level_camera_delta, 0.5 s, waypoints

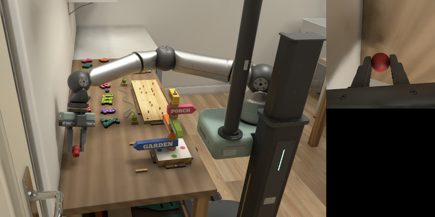R -268 618 839, -1 88 -48, 84 27 46, 30. Base. Camera 679, 2 48 88, 100 -4 0

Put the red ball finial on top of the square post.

R593328515565499515490 B500500500
